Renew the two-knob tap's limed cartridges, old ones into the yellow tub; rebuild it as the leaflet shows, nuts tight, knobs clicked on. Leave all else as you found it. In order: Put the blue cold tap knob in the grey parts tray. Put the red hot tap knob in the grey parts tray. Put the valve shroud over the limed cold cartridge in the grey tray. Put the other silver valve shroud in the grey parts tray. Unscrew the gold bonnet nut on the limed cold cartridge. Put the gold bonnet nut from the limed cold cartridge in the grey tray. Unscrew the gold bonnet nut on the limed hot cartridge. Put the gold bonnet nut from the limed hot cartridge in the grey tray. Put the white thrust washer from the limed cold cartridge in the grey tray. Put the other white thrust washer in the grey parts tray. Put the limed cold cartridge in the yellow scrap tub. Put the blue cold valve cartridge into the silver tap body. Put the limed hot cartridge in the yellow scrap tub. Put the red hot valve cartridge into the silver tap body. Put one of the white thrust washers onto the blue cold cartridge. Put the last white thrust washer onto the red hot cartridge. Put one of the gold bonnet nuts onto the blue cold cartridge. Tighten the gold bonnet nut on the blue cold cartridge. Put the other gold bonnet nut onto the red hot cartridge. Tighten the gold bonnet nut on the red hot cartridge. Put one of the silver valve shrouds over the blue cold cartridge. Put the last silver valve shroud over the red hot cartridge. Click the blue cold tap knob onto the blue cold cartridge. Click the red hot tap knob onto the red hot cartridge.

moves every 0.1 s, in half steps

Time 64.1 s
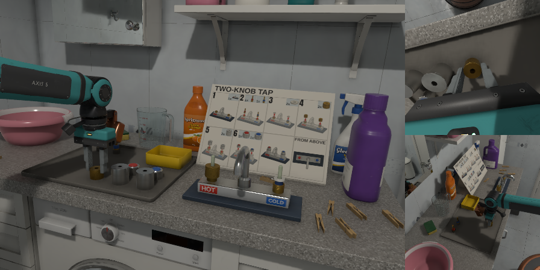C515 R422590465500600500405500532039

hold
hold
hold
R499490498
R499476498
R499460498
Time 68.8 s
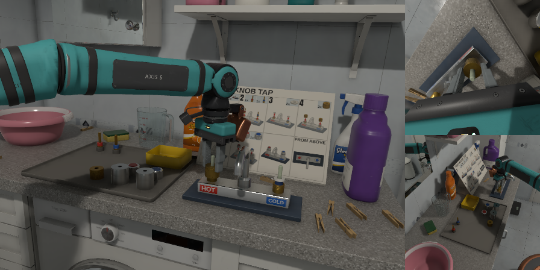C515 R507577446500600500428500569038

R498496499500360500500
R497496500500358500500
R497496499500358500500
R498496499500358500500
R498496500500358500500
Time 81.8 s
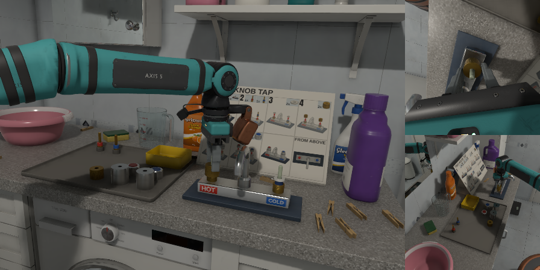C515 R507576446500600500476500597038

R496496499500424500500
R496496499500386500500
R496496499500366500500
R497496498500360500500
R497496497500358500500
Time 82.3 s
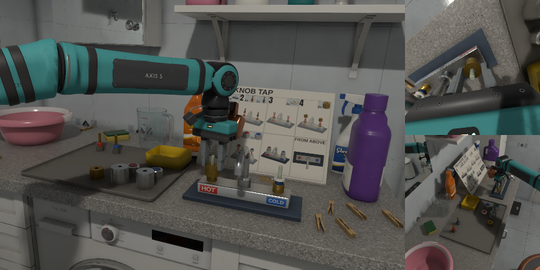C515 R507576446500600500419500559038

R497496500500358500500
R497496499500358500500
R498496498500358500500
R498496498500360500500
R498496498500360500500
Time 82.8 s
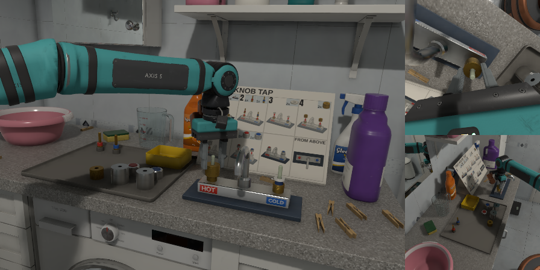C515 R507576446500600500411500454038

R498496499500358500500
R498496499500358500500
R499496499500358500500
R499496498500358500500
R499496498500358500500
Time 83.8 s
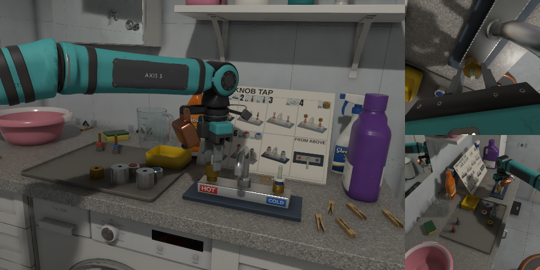C515 R507576446500600500544500410038

hold
hold
R500496500500546500510
R500496500500590500509
R500496500500626500500
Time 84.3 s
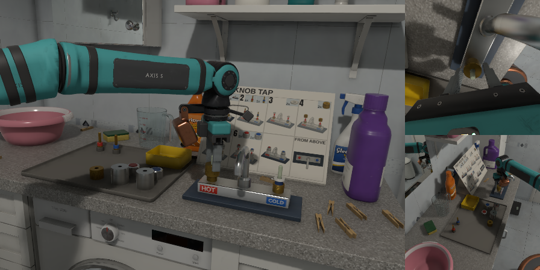C515 R507576446500600500518500402047

R498498499501638498500
R496498498500640498500
R496498498500642500500
R497496499500642500500
R497496499502642499500
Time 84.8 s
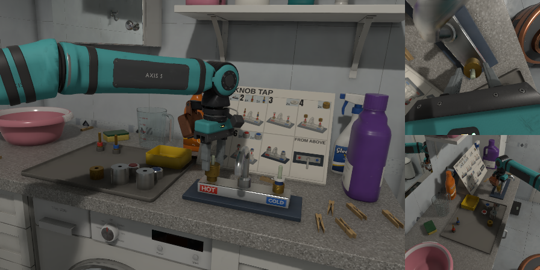C515 R507576446500600500427500432047

R497496500502642499500
R496496499501642498500
R496498498500642500500
R498498500500640500500
R498498498500640500500
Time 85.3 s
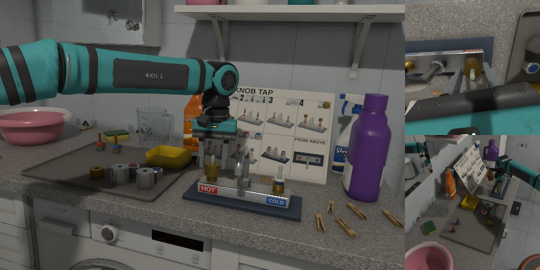C515 R507576446500600500403500524047

R498496498500640500500
R497496499500642500500
R497496499502642499500
R497498500501628499500
R497498498501588498500
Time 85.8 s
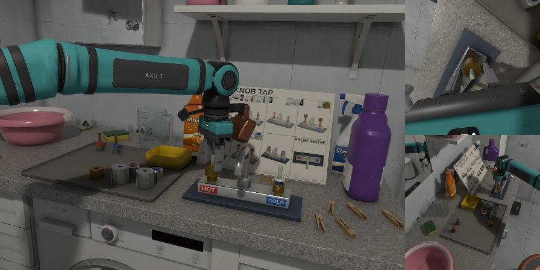C515 R507576446500600501465499594047

R496496498498546499500
hold
hold
R498498500500500500500
R498498500500498500482
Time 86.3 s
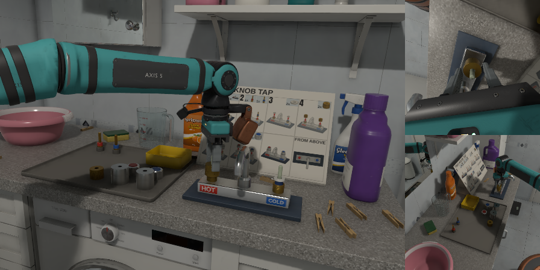C515 R507576446500600500477500597047

R498498500500468500500
R498496500500424500500
R498496499500386500500
R498496499500366500500
R498496499500360500500
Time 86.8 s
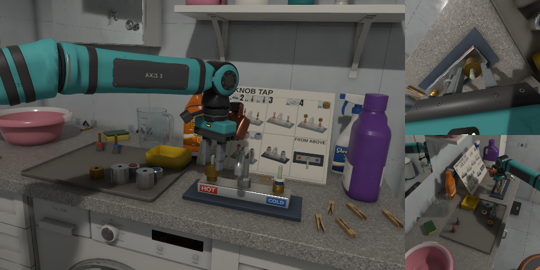C515 R507576446500600500425500567039

R497496500500358500500
R497496500500358500500
R497496499500358500500
R498496498500358500500
R498496498500358500500
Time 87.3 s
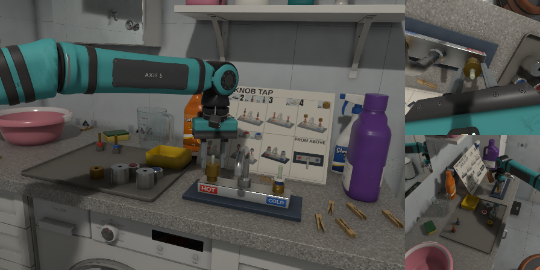C515 R507576446500600500404500473039

R498496500500360500500
R498496499500360500500
R498496499500358500500
R499496499500358500500
R499496498500358500500
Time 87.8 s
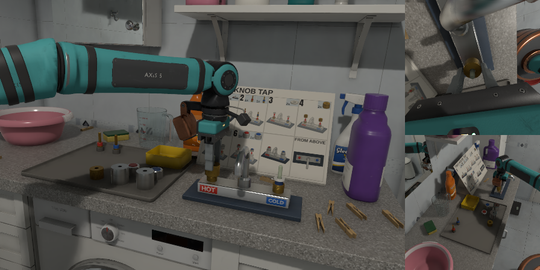C515 R507576446500600500471500404039

R499496498500358500500
R498496500500364500500
R498496500500398500500
hold
hold
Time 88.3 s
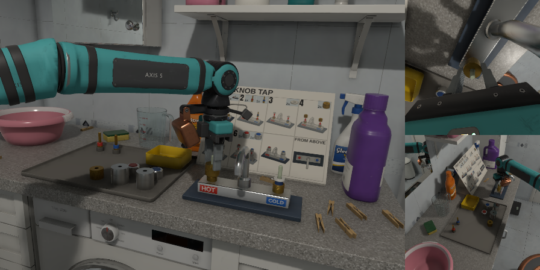C515 R507576446500600500543500410039

hold
hold
hold
R498496499501544498510
R500496500500588500508
R498498499500626500500
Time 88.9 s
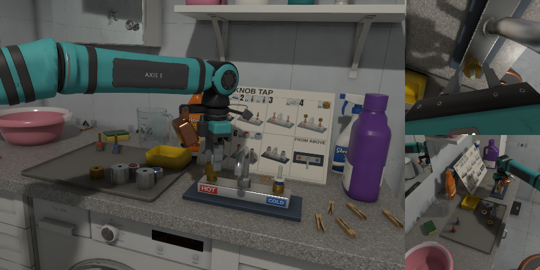C515 R507575446500600500527500404047

R498498499500638500500
R498498498500642500500
R498496498500642500500
R497496499500642500500
R497496499500642500500
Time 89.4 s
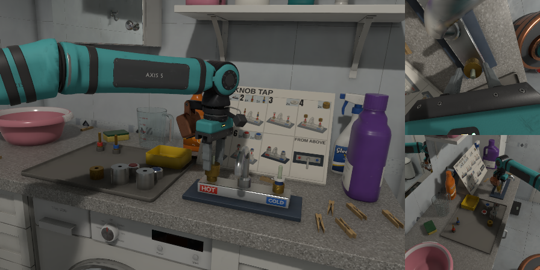C515 R507575446500600500434500425047

R497498500502642499500
R496498499501642498500
R496498498501640498500
R496496499500640500500
R498496498500640500500
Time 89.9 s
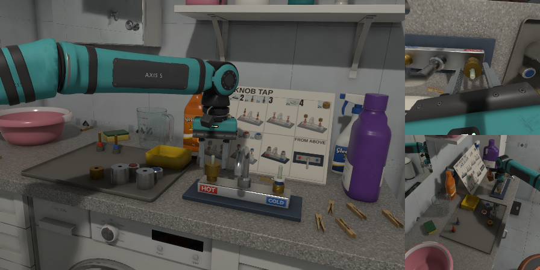C515 R507576446500600500400500505047

R498496498500642500500
R497496499500642500500
R497496499500642500500
R497498500500628500500
R498498499500588500500
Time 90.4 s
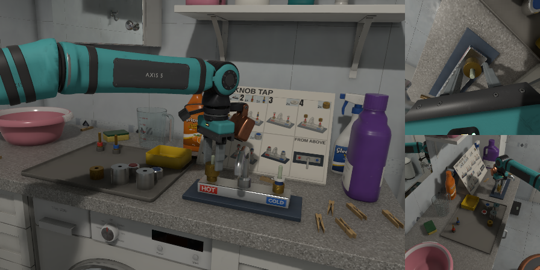C515 R507575446499600500458500591047

hold
hold
hold
hold
R496496499500456498483
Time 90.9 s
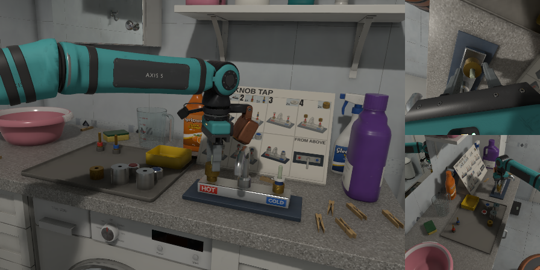C515 R507576446499600500477500597047

R496496499500412498500
R496496499501374498500
R496496498500362500500
R497496498500360500500
R496496499499358499500
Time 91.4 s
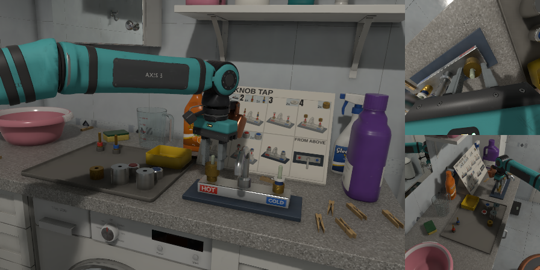C515 R507575446500600500416500554039

R496496498499358498500
R497496499499358498500
R498496498500358498500
R498496498500358498500
R499496498500358498500
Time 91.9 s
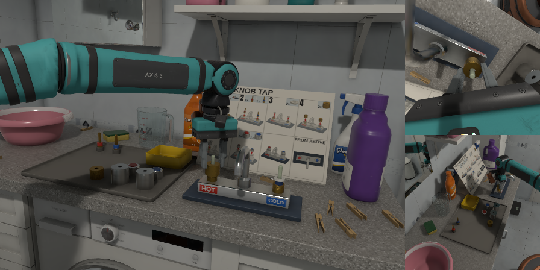C515 R507575446500600500409500458039

R499496497501360498500
R498496499501360498500
R499494499501358499500
R499492498500358500500
R499492498499358498500
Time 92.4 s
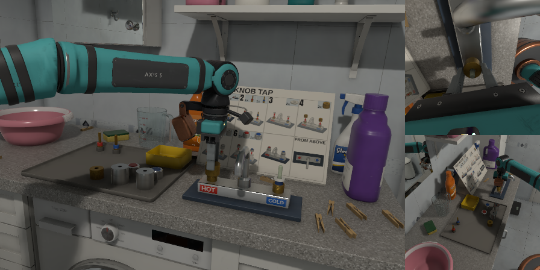C515 R507575446500600501477500403039

R500492500500372498500
R498492500500412498500
hold
hold
hold
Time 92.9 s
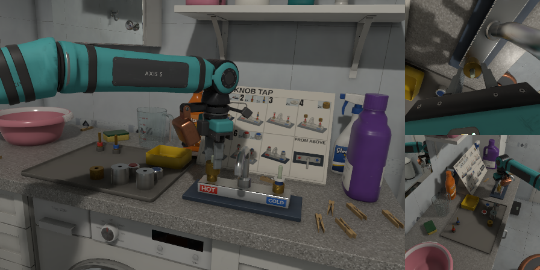C515 R507574446500600500543500410039

R498496499
hold
R498482499
R496460498
R496432498
R496410498
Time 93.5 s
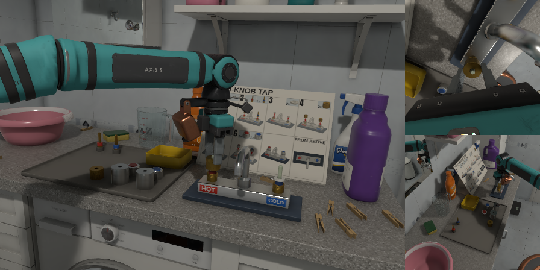C515 R507570446500600500543500410039

R463412507500526500500
R418428518500562500500
R370458531500596500500
R342484537500612500500
R332508540502616500500
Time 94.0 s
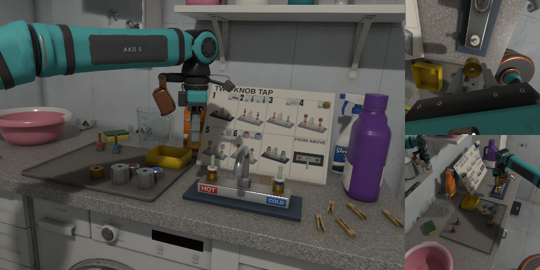C515 R494557449501600500510500401039

R329518540502618502500
R330520539502616502500
R331520537501616502500
R333522539501614502500
R334522538501614502500
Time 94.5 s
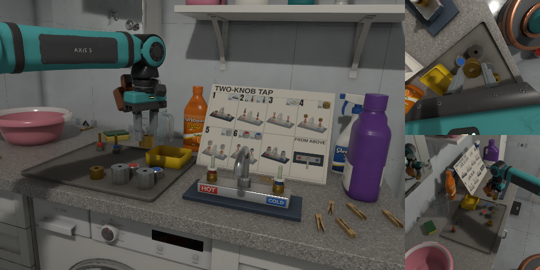C515 R457562458501600499428500430039

R335522538501612501500
R336520536502612501500
R337522539502612501500
R336524538502614501500
R344534537502600500500
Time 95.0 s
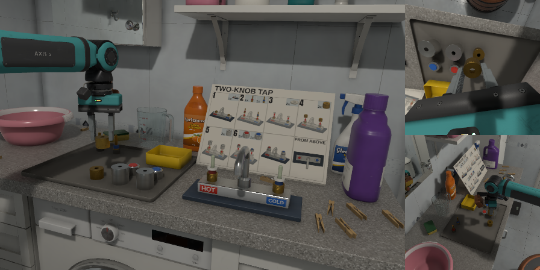C515 R424566466501600500400501502039

R359550533502568502500
R387566526
R430576516501512502500
R466578505
R489574499
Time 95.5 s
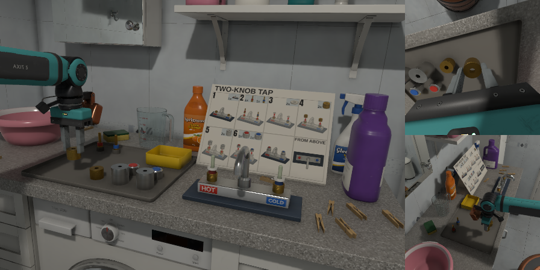C515 R404577471501600500405501532039

R497566499
R499550498
R499536498
hold
hold
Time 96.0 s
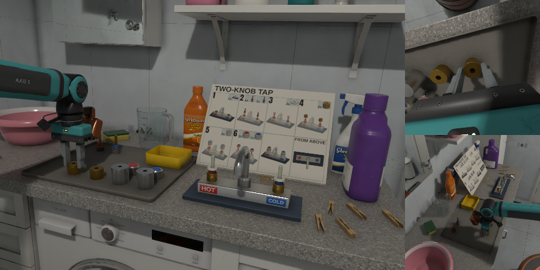C515 R403590472500600500405500532039

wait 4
R501498497
hold
hold
R501500497500500500512
hold
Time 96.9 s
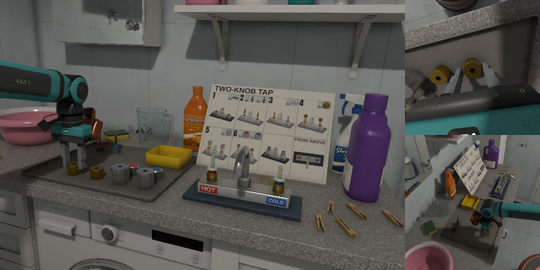C515 R403590471500600500405500532051

R501498497
hold
R499492498
R499480498
R499464498
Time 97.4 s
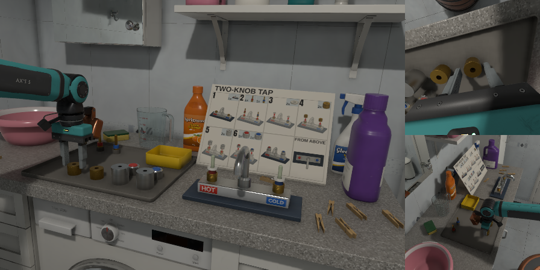C515 R403589471500600500405500532051

R499448498
R515434493
R550424485
R590422474
R625432464
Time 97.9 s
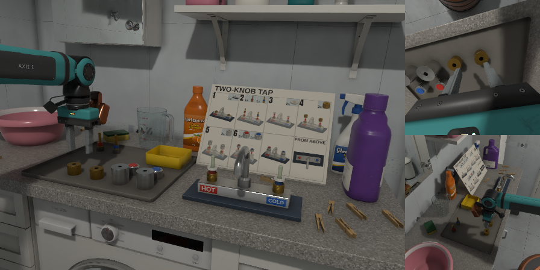C515 R412575469500600500405500532051

R643444460
R652456457
R654460456
R656462456
R656462456
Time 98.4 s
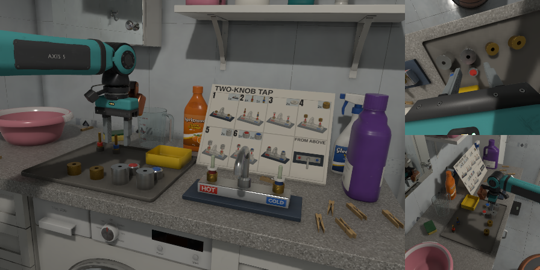C515 R443566461499600500405499532051

R655462454
R656460456
R656462456
R656462456
R656462456
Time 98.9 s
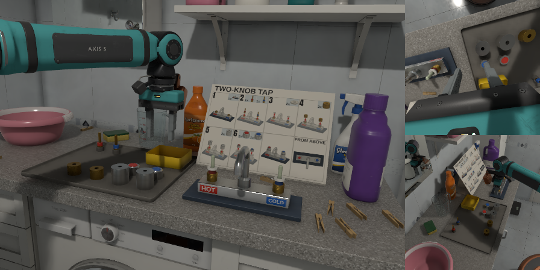C515 R474559452499600500405499532051

R653462454
R654462456
R654462456
R656462456
R654462456
